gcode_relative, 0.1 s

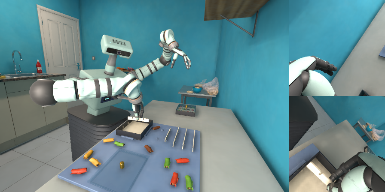R 481 -140 61, 2 0 -100, -22 98 0, 0, tips 13 34 104, 18 45 105, 3 46 105. L 561 159 302, 0 0 -100, -100 0 0, 81, tips 13 10 103, 18 -89 104, 3 -90 105. Camera 868 -657 329, -55 80 -24, 82 57 2

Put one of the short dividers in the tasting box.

T1 G91 G1 X1.0 Y-0.2 Z-1.7 A0.8 B-0.2 C-0.7 S0.0
